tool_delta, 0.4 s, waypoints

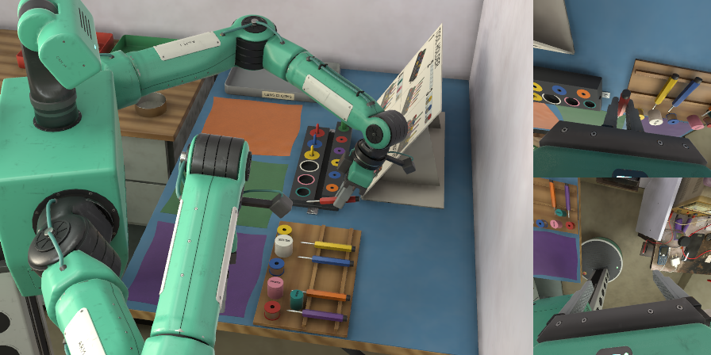R -79 824 843, -8 100 -1, 16 0 -99, 110. L 162 1079 1342, -38 92 7, -19 -1 -98, 14. Base. Camera 1158, 0 60 80, 100 0 0

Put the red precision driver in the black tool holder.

R500500500 L481408480500554500495
